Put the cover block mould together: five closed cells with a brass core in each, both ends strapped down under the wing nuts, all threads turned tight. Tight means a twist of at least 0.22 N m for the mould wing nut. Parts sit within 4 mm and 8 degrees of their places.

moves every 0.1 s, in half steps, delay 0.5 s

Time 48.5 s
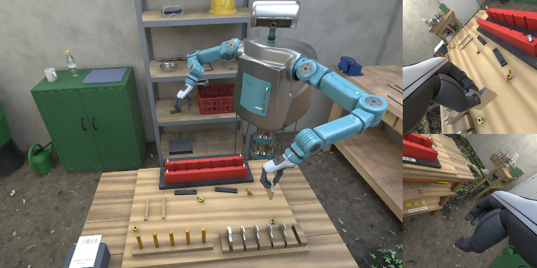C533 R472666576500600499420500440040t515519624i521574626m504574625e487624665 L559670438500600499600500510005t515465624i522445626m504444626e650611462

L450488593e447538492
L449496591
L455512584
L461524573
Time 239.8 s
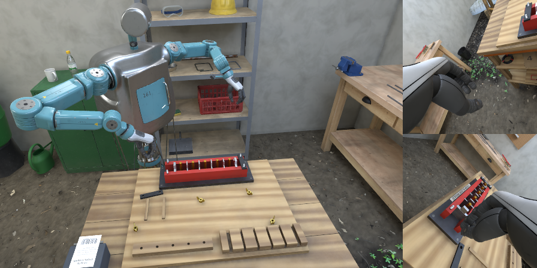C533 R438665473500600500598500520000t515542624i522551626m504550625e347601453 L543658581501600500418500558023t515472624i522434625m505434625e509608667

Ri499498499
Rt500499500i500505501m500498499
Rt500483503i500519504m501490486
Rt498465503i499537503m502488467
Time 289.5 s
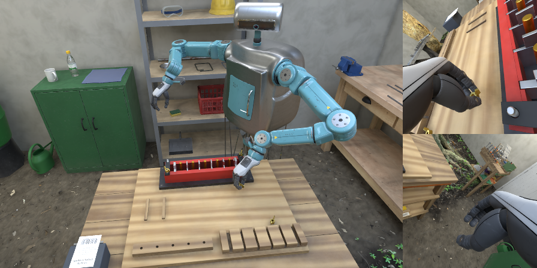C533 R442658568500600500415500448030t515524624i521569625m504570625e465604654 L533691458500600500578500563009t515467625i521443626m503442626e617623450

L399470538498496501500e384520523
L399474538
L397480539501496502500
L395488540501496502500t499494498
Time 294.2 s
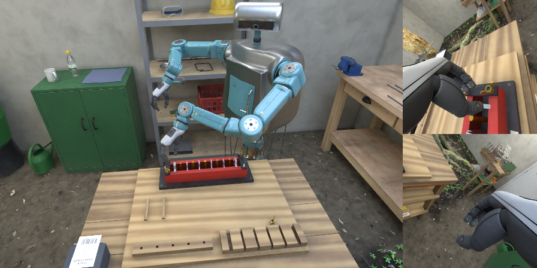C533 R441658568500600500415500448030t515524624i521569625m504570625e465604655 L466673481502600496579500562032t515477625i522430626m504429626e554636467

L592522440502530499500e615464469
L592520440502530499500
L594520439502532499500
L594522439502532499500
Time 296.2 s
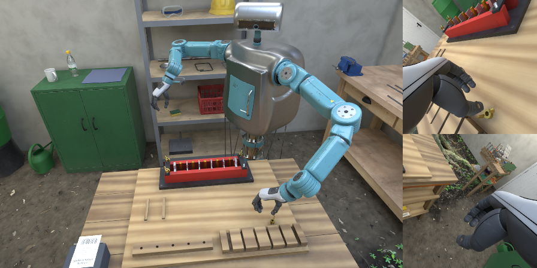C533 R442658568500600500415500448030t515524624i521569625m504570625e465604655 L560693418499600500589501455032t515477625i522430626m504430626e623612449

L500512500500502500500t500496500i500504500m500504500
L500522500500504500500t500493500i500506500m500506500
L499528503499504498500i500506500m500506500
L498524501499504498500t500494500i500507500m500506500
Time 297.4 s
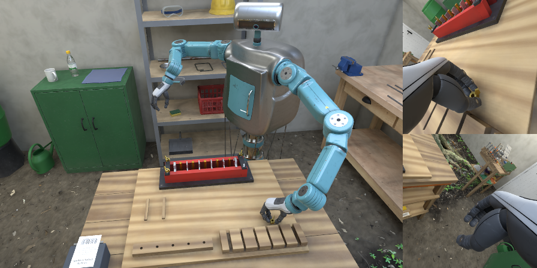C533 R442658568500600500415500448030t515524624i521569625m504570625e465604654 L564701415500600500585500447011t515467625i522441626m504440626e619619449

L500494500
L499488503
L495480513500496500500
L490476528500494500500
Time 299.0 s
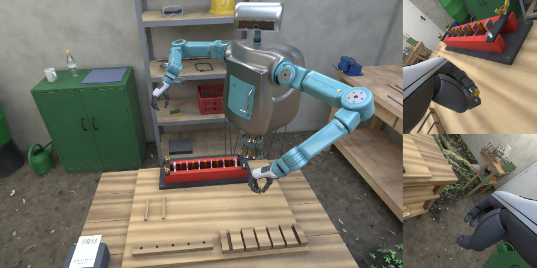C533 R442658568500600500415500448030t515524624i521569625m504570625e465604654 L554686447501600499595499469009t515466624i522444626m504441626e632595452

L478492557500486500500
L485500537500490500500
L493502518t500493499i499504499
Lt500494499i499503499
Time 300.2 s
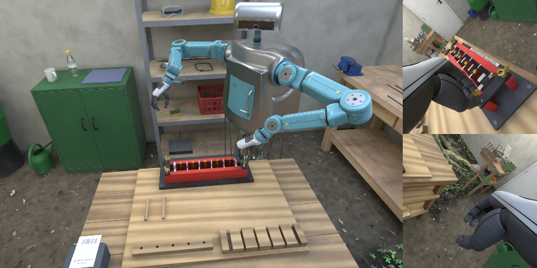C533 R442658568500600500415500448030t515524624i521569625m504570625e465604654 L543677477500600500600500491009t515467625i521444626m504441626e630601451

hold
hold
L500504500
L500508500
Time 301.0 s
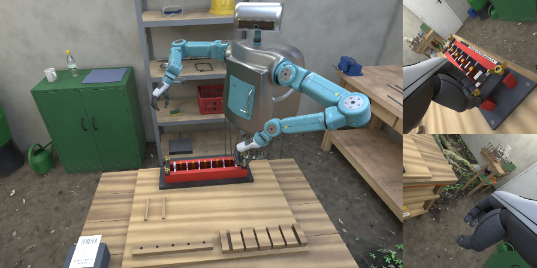C533 R442658568500600500415500448030t515524624i521569625m504570625e465604654 L543681477500600500600500491009t515467625i521444626m504441626e629603451

Lt500494498i500503499
L500502500t500498500i500501500m500501500
Lt500501500i500499500m500499500
Lt500501500i500498500m500498500
Lt500502500i500497500m500498500
L500500500t500502500i500497500m500497500
L500496500t500505500i500493500m500495500
L498478496t500508500i500489500m500491500
L498456490t500506500m500493500
L494440474t501503499
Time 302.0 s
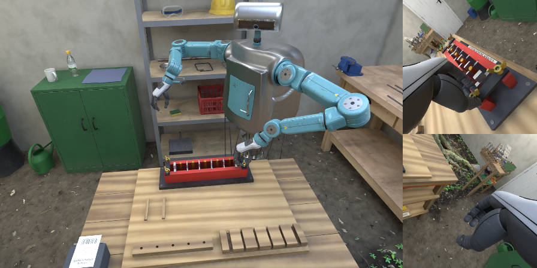C533 R442658568500600500415500448030t515524624i521569625m504570625e465604654 L543682477500600500600500491012t515468625i521443626m504440626e629604451

L492434460
L491446463
L493464473
L496482486
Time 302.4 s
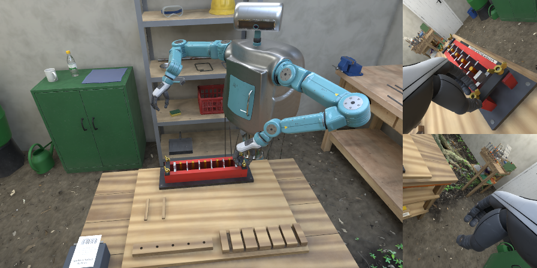C533 R442658568500600500415500448030t515524624i521569625m504570625e465604654 L543679476500600501600500492026t515474625i521434626m504433626e630601451

hold
hold
hold
B500499502
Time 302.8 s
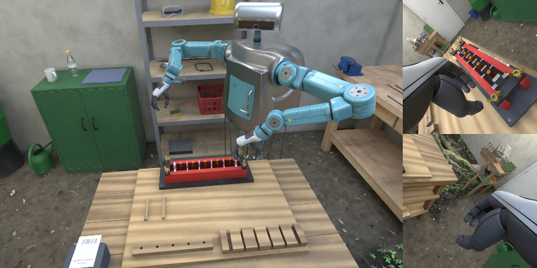C533 R442658568500600500415500448030t515524624i521569625m504570625e465604654 L542668470500600500600500491030t515476624i521430626m504430626e632595452

B500497508
B499494517
B499491526
B499488535
B499485543
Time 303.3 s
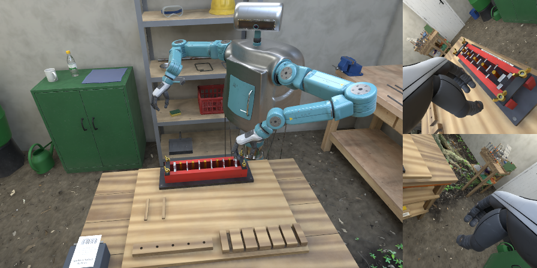C533 R442658568500600500415500448030t515524624i521569625m504570625e465604654 L541665468500600500600500491031t515476624i521430626m504430626e632594453

B498482550
B498479556
B498477563
B499476568
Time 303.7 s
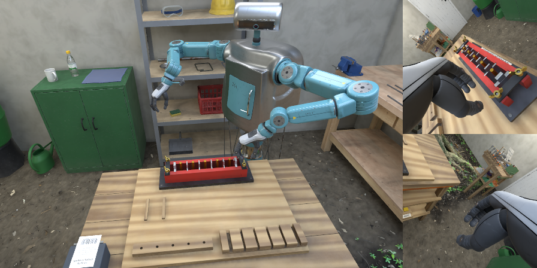C533 R441658563500600500418500443030t515524624i521569625m504570625e457604649 L547665470500600501600500498031t515476624i521430626m504430626e640594461

B499474573
B499473576
B498472578
B498472580
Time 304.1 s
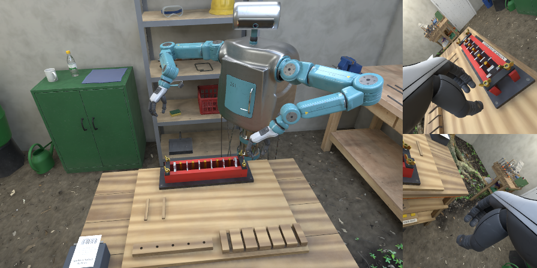C533 R441658549500600500428500430030t515524624i521569625m504570625e442604636 L560665474500600501599500514031t515476624i521430626m504430626e654594482

B499471581
B499471580
B499472578
B499474576
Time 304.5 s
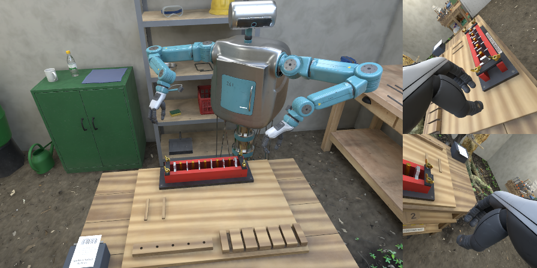C533 R443658532500600500443501418030t515524624i521569625m504570625e429604621 L575665482500600501594500533031t515476624i521430626m504430626e665594504

B498475572
B498476568
B498477563
B499480556
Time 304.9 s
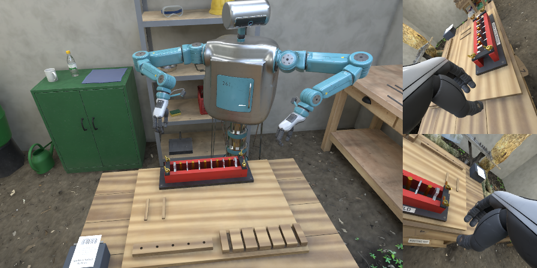C533 R451658512500600500465501406030t515524624i521569625m504570625e416604595 L591665496500600501584500555031t515476624i521430626m504430626e672594540

B499483549
B499485542
B499488535
B499491526
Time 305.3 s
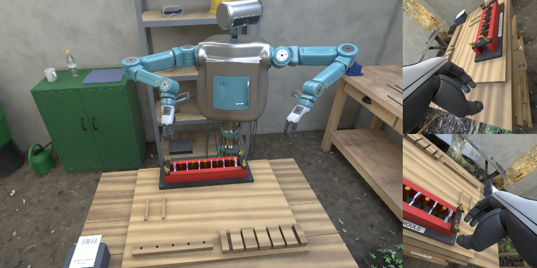C533 R464658495500600500489500401030t515524624i521569625m504570625e409604564 L604665514500600500567500574031t515476624i521430626m504430626e671594580

B499494517
B499497508
hold
hold
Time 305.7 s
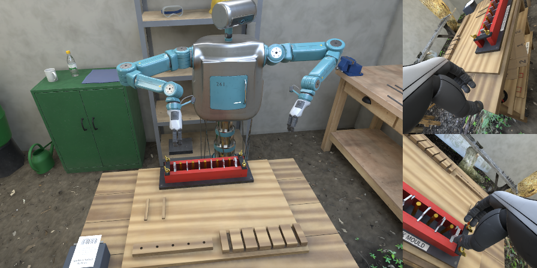C533 R472658487500600501503501400030t515524624i521569625m504570625e409604551 L608666524500600501557500582031t515476624i521430626m504430626e668594595

hold
hold
Lt508496501i500493500m500498500
Lt533481495i501474499m500484503
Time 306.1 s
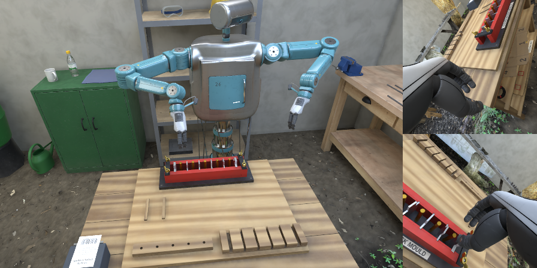C533 R476658485500600500508500400030t515524624i521569625m504570625e409604544 L610665529500600501552500585031t515476624i521430626m504430626e665594603

Lt549461482i504445487m500460502
Lt542445465i505439475m500431485
Lt513440456i504456474m501436475
Lt491455466
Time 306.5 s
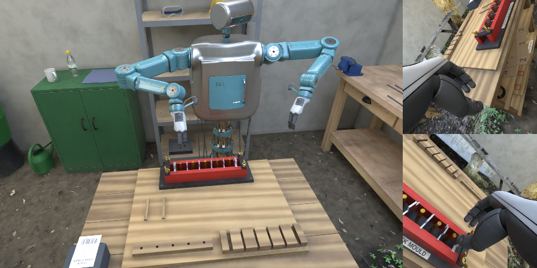C533 R476658485500600500508500400030t515524624i521569625m504570625e409604544 L610665529500600501552500585031t516476624i521430626m504430626e665594603

Lt491478482
Lt491494497i498504504m500499499
Lt497509507i492529522m499530518
Lt491523512i490563529m499581513
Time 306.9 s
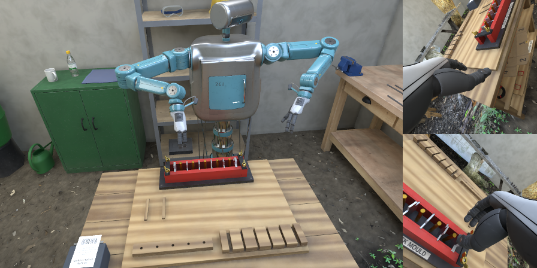C533 R476658485500600500508500400030t515524624i521569625m504570625e409604544 L610665529500600501552500585042t571421593i526365606m504363617e665594603

Lt481537510i494582518m501596480
Lt469545498i499564504m503571452
Lt474535494i501534496
Lt482522494i500512497
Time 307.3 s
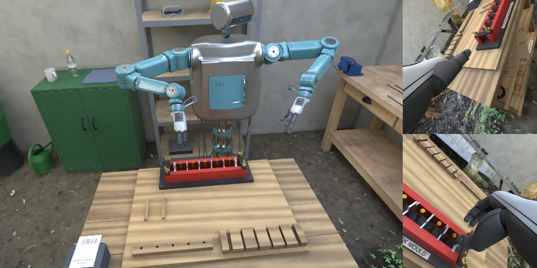C533 R476658485500600500508500400030t515524624i521569625m504570625e409604544 L610665529500600501552500585028t559399577i525362603m505351607e665594603

Lt493507498i500503499m500502493
Lt496504498i500504499m500501497
Rt507503501i500507501m500501501
Rt533519495i501522500m500517504 Li500502500
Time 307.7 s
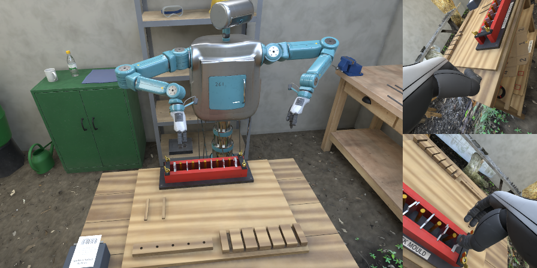C533 R476658485500600500508500400030t515524624i521569625m504570625e409604544 L610665529500600501552500585000t535440585i517445626m506454586e665594603

Rt549539482i504556487m500540502 Li500499500
Rt543555465i505562475m500569485 Li500499500
Rt513560456m500564474
Rt489547464 Li500498501
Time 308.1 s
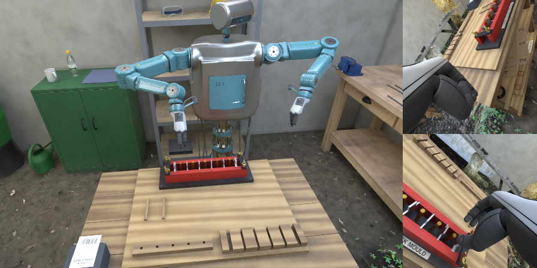C533 R476658485500600500508500400030t516524624i521569625m504570625e409604544 L610665529500600501552500585000t522454581i517452625m506457575e665594603

Rt492522481i501507493 Li500498501
Rt493506497i498497503m500501499
Rt498489508i492471521m499476516
Rt491476514i490439528m500422516
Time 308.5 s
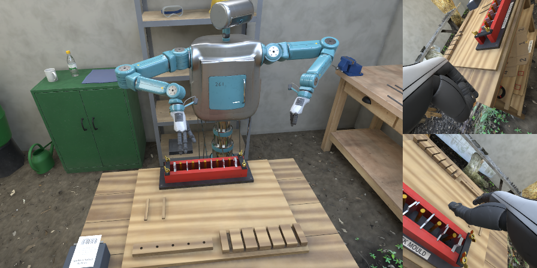C533 R476658485500600500508500400042t571579593i526634606m504637617e409604544 L610665529500600501552500585000t521456580i518454624m506457574e665594603

Rt480462511i494420518m502400480
Rt468455499i498436504m503425455
Rt472465493m502469459
Rt482478495m501494483
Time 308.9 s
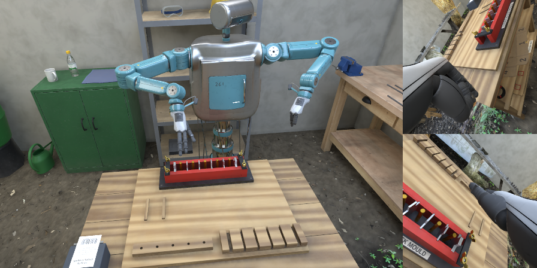C533 R476658485500600500508500400024t559600578i524632608m504645610e409604544 L610665529500600501552500585000t521456580i518452624m506457574e665594603

Rt493493497i500498500m500498493
Rt498498499i500498500m500499495
R491506493497500499500t498498499i500498499 L489502489500498500500
R480514483496500495500t498498499 L475504476498496501500
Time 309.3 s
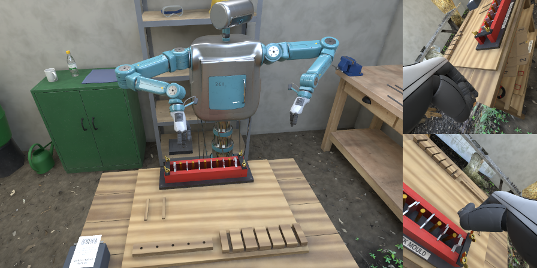C533 R476658485500600500508500400000t535559586i517555627m506546587e409604544 L610665529500600501552500585000t521456580i518452625m506457574e665594603

R463526470492500492500t498499498 L454506458496494502500
R448534459490500491500i500498500 L437506444494490502500
R439540452489500489500 L426508433494488500500
R434544447486502487500i500499500 L422510429492488501500
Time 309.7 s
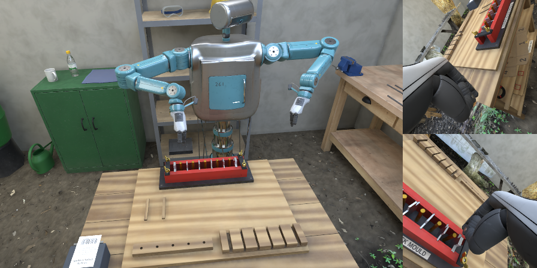C533 R476658484500600500508500400000t523545582i517548625m506543575e409604545 L609666528500600501552500585000t521456580i518452625m506457574e665596602

R438542450486502487500i500501500 L420510429493488503500
R445538456487500490500 L420510429494488502500
R461532469491500493500 L420508429494488500500
R478528483 L420510429492488501500
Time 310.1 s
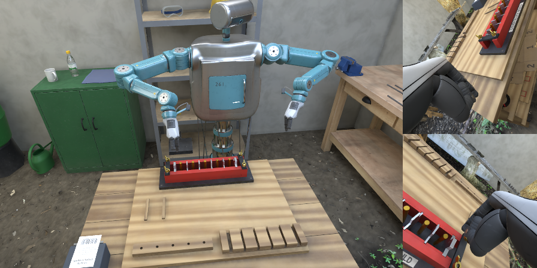C533 R468664477506600494508494401000t521544581i517547624m506543575e406606549 L599667519498600498547502588000t521456580i518452625m506457574e664609594

R491518493i500502501 L420510429493490503500e423546426
R499508498499500498500 L420510429493490503500e421534431
L420508429493488503500e416528435
L421510431492488501500
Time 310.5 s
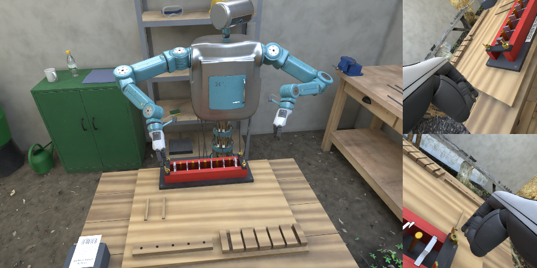C533 R455673467514598485507484402000t521544580i518545624m506543575e404609554 L580669502498600493538507592000t521456580i518452625m506457574e649635570

L425510434492490501500
L432510437493490503500
L449514452494492502500
L469516472
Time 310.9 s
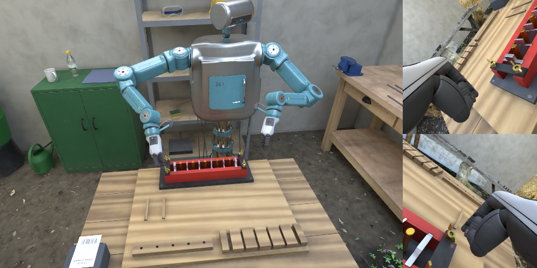C533 R454676466515598484506483402000t521544580i518547624m506543575e404610554 L563671487496599488530512595000t521456580i518452625m506457574e632643555

L486514488498498501500
L497508497
hold
hold
